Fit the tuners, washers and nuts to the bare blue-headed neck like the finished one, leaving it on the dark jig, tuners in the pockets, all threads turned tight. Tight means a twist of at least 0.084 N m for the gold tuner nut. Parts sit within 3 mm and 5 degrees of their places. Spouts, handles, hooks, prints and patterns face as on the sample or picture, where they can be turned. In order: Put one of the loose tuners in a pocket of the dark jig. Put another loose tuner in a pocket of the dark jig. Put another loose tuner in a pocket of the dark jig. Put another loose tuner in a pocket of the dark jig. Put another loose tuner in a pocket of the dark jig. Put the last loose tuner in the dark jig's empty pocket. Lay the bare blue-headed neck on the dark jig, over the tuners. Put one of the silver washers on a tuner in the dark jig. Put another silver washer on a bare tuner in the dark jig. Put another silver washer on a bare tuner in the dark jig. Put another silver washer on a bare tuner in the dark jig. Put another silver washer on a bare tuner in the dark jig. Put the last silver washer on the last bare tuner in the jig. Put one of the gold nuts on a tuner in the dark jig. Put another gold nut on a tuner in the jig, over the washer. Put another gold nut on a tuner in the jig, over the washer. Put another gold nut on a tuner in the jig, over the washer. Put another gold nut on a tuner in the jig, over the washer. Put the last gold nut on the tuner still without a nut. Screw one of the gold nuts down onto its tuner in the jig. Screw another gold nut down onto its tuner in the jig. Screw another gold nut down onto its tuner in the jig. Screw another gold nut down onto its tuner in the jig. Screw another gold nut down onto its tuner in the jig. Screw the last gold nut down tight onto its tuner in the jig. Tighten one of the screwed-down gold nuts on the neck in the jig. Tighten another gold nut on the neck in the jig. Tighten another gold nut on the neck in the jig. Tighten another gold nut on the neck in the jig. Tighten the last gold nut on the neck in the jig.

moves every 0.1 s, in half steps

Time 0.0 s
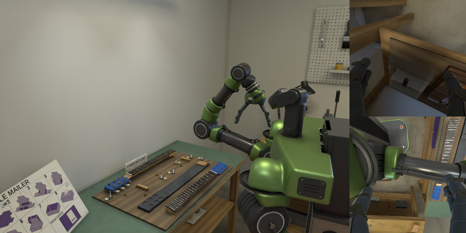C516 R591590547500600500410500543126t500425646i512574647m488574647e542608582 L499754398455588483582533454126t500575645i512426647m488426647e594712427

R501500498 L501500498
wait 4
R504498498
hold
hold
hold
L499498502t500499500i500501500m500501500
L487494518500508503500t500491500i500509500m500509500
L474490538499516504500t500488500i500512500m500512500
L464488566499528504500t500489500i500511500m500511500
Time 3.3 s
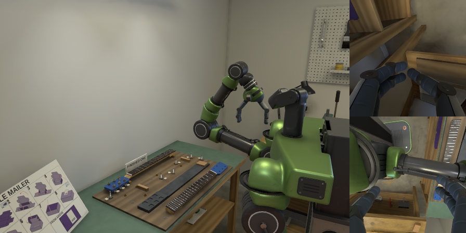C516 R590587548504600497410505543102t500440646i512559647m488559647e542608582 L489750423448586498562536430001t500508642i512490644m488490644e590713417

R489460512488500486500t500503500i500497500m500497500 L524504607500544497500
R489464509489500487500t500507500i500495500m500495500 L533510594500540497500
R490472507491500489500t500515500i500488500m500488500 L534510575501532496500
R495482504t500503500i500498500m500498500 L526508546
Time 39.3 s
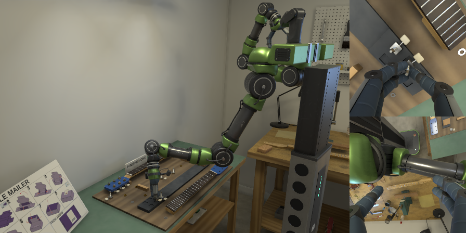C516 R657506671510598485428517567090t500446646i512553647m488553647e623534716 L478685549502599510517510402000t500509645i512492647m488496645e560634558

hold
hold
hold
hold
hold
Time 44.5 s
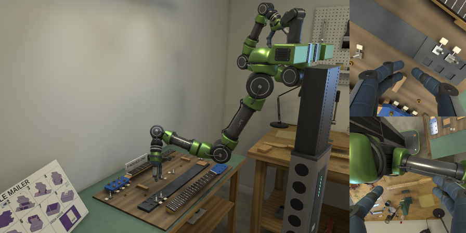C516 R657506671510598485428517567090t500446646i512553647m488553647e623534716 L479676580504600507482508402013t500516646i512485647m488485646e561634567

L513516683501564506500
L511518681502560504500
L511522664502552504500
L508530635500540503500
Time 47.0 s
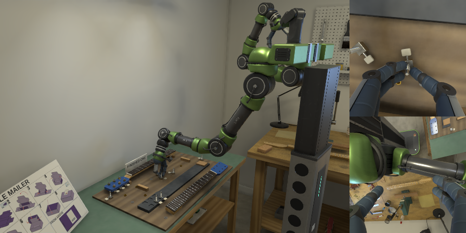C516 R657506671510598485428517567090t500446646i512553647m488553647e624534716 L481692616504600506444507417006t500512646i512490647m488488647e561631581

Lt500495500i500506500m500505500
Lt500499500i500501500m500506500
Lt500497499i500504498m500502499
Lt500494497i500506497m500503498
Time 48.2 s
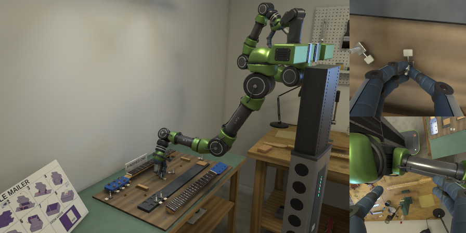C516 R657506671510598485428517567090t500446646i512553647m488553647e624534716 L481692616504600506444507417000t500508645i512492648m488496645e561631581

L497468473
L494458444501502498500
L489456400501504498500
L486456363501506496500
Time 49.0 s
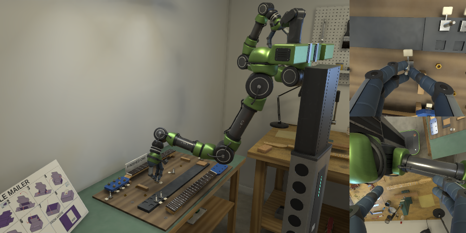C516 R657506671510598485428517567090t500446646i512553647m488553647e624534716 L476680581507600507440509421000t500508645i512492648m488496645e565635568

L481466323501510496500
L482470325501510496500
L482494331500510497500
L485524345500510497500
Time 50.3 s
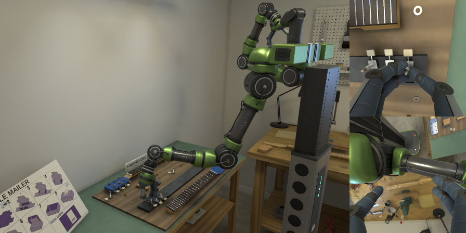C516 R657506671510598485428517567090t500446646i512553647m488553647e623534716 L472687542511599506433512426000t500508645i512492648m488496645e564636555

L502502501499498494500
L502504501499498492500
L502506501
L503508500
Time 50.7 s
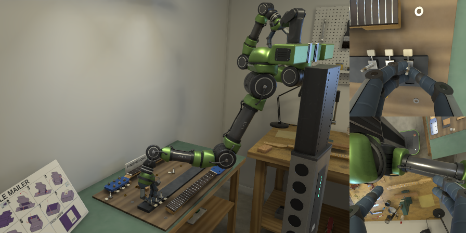C516 R657506671510598485428517567090t500446646i512553647m488553647e623534716 L472688542514599506434514426000t500509646i512492647m488496645e562635555

L503508500
L503506500
L503504500
hold
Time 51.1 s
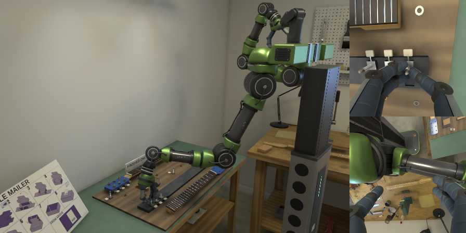C516 R657506671510598485428517567090t500446646i512553647m488553647e623534716 L472689542515599506435514426000t500508645i512492648m488496645e562635555

hold
Lt500497499i500506497
Lt500499500i500502499
Lt500501500i500499500m500499500
Lt500502500i500498500m500497500
Lt500504500i500497500m500496500
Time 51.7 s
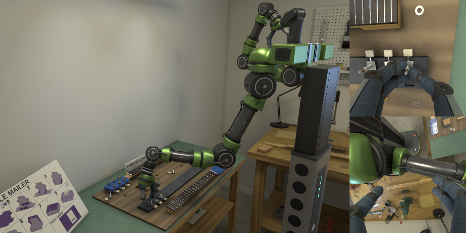C516 R657506671510598485428517567090t500446646i512553647m488553647e623534716 L472689542515599506435514426000t500509646i512490648m488496645e562635555

Lt500505500i500496500m500495500
Lt500507500i500495499m500493501
Lt500506500i500497499m500494501
Lt500502500
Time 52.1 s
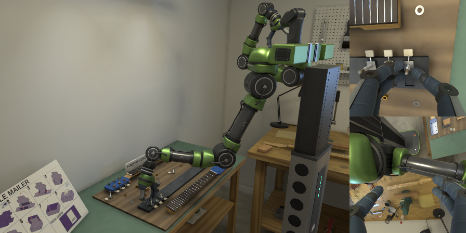C516 R657506671510598485428517567090t500446646i512553647m488553647e623534716 L472689542515599506435514426011t500516645i512486647m488489646e562635555

Lt500499500m500497501
L503496500
L503486500i500501500
L503474500
L501462498
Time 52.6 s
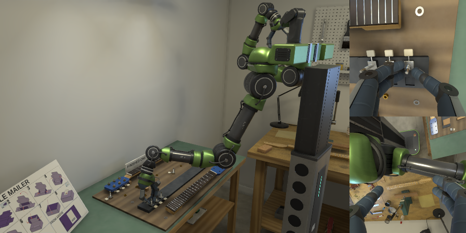C516 R657506671510598485428517567090t500446646i512553647m488553647e623534716 L472688542515599506435514426012t500515645i512486647m488486647e562635555

L502454501t500501500i500499500m500499500
L509438511500488503500
L520426530500472507500
L545432570500450520500
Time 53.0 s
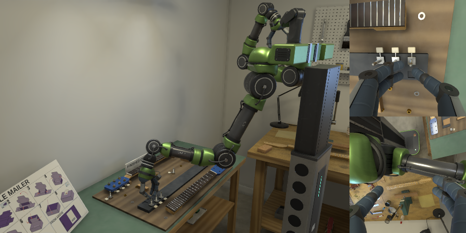C516 R657506671510598485428517567090t500446646i512553647m488553647e623534716 L473680544513599506438513423013t500516645i512485647m488485647e562635556

L570452608504432535500
L586476633511420550500
L590492638520416557500
L586500633532416558500
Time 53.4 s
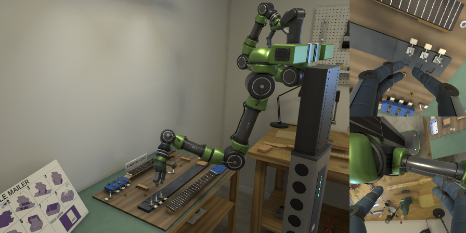C516 R657506671510598485428517567090t500446646i512553647m488553647e623534716 L483674562487599511470506405014t500516645i512485647m488485647e579640560

L584506626544416555500
L581508623554416545500
L581510623565416530500
L578508627572416513500
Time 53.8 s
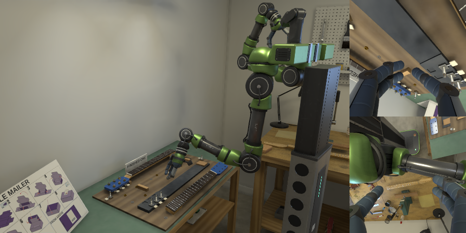C516 R657506671510598485428517567090t500446646i512553647m488553647e623534716 L495674583454586521510528405014t500516645i512485647m488485647e597642557

L577508628576416498500
L577508628576416484500
L579508630577418472500
L579508630576418461500
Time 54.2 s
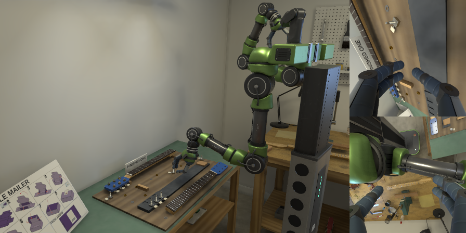C516 R657506671510598485428517567090t500446646i512553647m488553647e623535716 L507675603444577530549560437014t500516645i512485647m488485647e602642555

L578508631573420454500
L575508632566420447500
L575506634561418440500
L575504634551418433500
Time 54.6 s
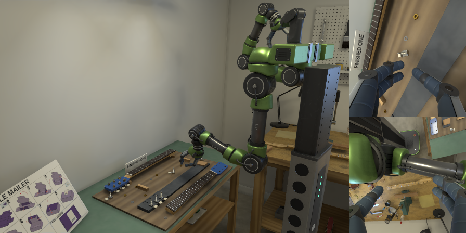C516 R657506671510598485428517567090t500446646i512553647m488553647e623534716 L518677624449579534581558490014t500516645i512485647m488485647e600642556

L576504637539416430500
L574504636522418427500
L573504638504418426500
L573504640488418429500
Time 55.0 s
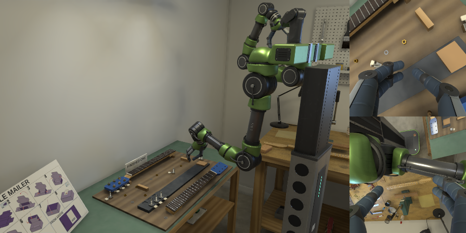C516 R657506671510598485428517567090t500446646i512553647m488553647e623534716 L530678645466590527590524537014t500516645i512485647m488485647e593642563

L575502644476416435500
L579504652470414446500
L583506655469416458500
L576514637477428471500
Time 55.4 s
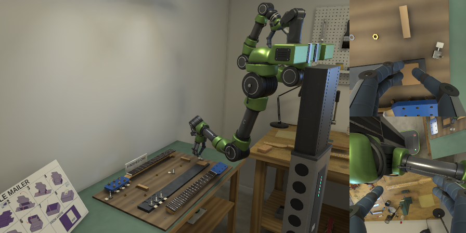C516 R657506671510598485428517567090t500446646i512553647m488553647e623534716 L542679667489599502569507572014t500516645i512485647m488485647e583638581

L564520609486442482500
L540518567
L521512533500480497500
hold
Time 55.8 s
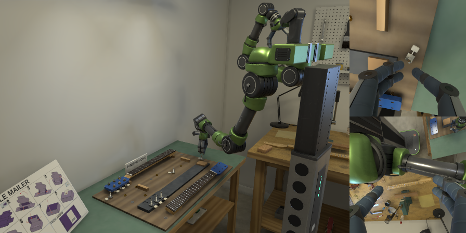C516 R657506672510598485428517567090t500446646i512553647m488553647e623534716 L551682681497600493550508587014t500516645i512485647m488485647e581634592

hold
hold
hold
hold
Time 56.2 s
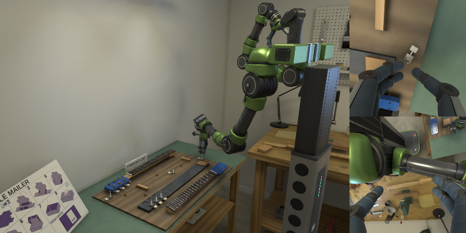C516 R657506671510598485428517567090t500446646i512553647m488553647e623534716 L551683681497600494548507587014t500516645i512485647m488485647e582634592

hold
L500498497
L499498494
hold
hold
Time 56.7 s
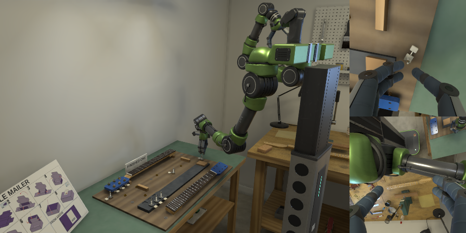C516 R657506671510598485428517567090t500446646i512553647m488553647e624534716 L551683681497600494548507587014t500516645i512485647m488485647e582634592

hold
hold
L497514498
L495530496
L495544496
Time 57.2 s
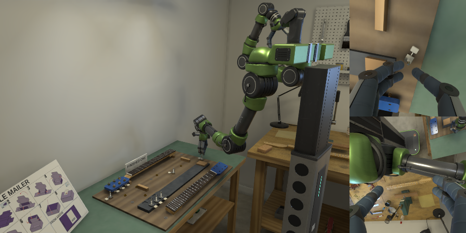C516 R657506671510598485428517567090t500446646i512553647m488553647e623534716 L550684681497600494548507587014t500516645i512485647m488485647e581634592

L498548496
L500540497502500501500
L500530497
hold
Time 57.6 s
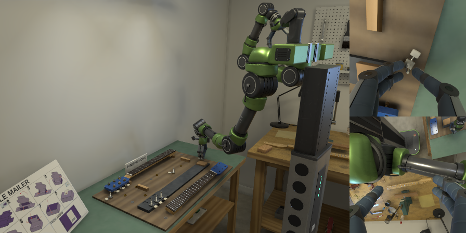C516 R657506671510598485428517567090t500446646i512553647m488553647e623534716 L550691681497600494548507587014t500516645i512485647m488485647e581634591

hold
hold
hold
Lt500495500i500505500m500505500
hold
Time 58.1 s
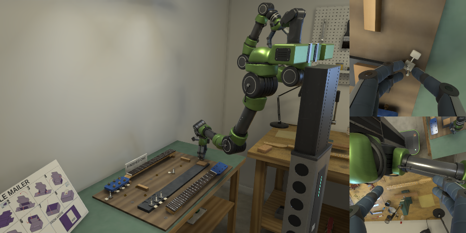C516 R657506671510598485428517567090t500446646i512553647m488553647e623534716 L550692681497600494548507587012t500515646i512486647m488486647e582634591

Lt500495500i500505500m500505500
Lt500495500i500506500m500506500
Lt500495500i500506500m500506500
Lt500499500i500503500m500503500
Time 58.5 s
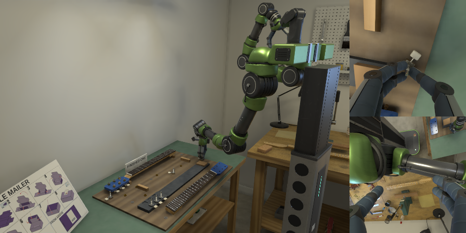C516 R657506671510598485428517567090t500446646i512553647m488553647e623534716 L550692681497600494548507587000t500509646i512491648m488493647e582634591

Lt500497498i500503498m500501499
Lt500495497i500505497m500502498
Li500504497
Lt500495498i500506498m500503499
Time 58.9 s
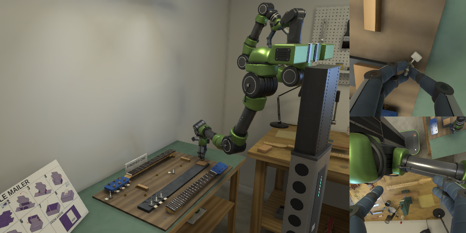C516 R657506671510598485428517567090t500446646i512553647m488553647e623534716 L550692681497600494548507587000t500508645i512491647m488496645e582634591

hold
Lt500496499
hold
hold
